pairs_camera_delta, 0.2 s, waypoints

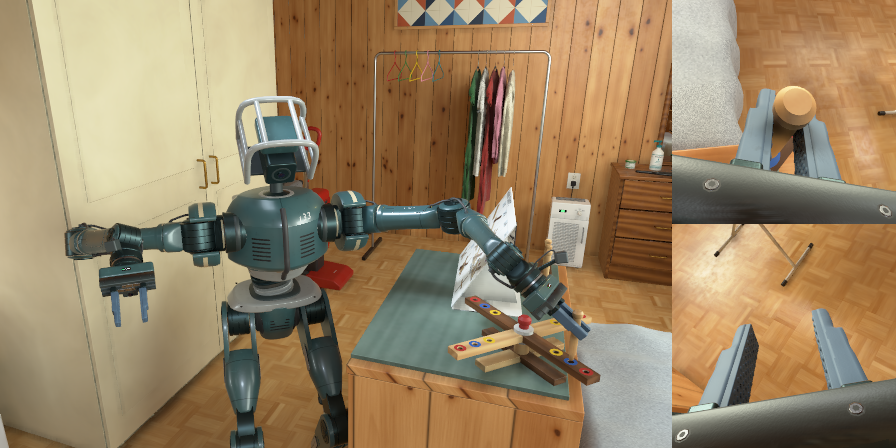R -429 196 1083, 29 78 -55, -94 12 -33, 41. L 505 219 1064, 66 69 -29, -60 26 -76, 15. Base. Camera 1544, -1 -95 -31

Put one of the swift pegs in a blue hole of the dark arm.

R: position x=+0 y=+0 z=+0 | L: position x=+0 y=+2 z=+1 rotation rx=+0.0 ry=+0.2 rz=-0.4 grip=-1 | base forward=+0 left=+0 turn_left=+0.0
